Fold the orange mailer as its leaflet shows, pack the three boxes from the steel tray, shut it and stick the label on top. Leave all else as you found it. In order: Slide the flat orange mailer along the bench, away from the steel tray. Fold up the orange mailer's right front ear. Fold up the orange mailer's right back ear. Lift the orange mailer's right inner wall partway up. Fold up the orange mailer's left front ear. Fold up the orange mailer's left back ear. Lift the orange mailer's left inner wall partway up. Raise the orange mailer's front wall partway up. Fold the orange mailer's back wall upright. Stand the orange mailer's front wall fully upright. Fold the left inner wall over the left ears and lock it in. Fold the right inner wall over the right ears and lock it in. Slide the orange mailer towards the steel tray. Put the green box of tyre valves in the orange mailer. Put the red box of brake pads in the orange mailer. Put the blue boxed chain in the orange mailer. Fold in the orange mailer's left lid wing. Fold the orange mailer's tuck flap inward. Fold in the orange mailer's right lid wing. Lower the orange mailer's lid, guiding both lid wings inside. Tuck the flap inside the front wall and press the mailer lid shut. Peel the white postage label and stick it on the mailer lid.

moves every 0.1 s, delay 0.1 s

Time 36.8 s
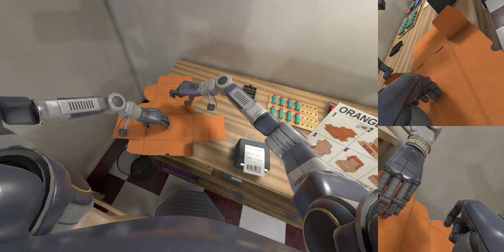C559 R488638371455588516412453512030t515516607i516578607m506544574r490540566l479539560e573603299 L459656342501599512401502490078t504497623i520404625m504404625r488403622l473406607e385562294 E506559

R540492479497496492500e532494489
R545500477496496491500e531495486
R546502477496496491500e529494485
R546501477496495491500e527493484
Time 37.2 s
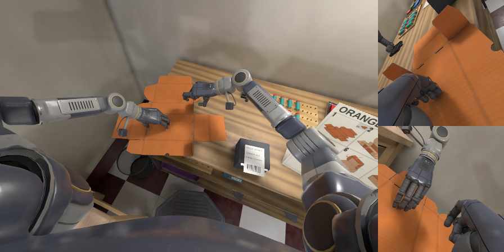C559 R506635361465593510407464509030t516516607i516578607m506544574r490540566l479539560e587601294 L459655342501599512401502490078t504497623i520404625m504404625r488403622l473406607e385562294 E506559

R546502477496495491500e525493484
R546503477496496491500e524493484
R543506478496496491500e521494484
R535517483496497493500e513500485
